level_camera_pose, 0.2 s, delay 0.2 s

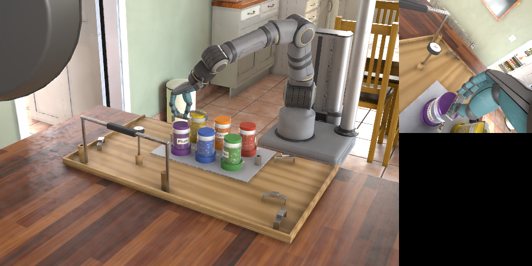R -49 554 1342, -1 100 -1, -87 0 50, 18, tips 14 24 104, 20 54 106, 6 54 105. Base. Camera 705, 1 42 91, 100 -2 0
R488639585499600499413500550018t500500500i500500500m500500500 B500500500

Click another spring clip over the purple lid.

R488643585499600498413500550003t501517495i499491497m499493497
